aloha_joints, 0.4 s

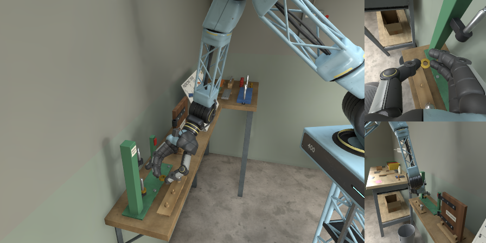R joints 23 44 -14 125 96 58 -79, 635 -149 117, 57 52 -64, 72 -69 8, 20, tips 0 -22 176, 30 16 177, 0 21 179, -30 98 175. Torso joints 617. Camera 633 537 668, -8 -89 -45, -99 10 -1
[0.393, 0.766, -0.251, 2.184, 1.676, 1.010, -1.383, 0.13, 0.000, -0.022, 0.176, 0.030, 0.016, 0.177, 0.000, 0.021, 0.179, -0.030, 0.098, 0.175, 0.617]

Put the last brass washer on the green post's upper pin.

[0.380, 0.574, -0.263, 2.219, 1.712, 0.933, -1.160, 0.03, 0.000, -0.017, 0.174, 0.030, 0.016, 0.177, 0.000, 0.014, 0.177, -0.030, 0.099, 0.175, 0.616]
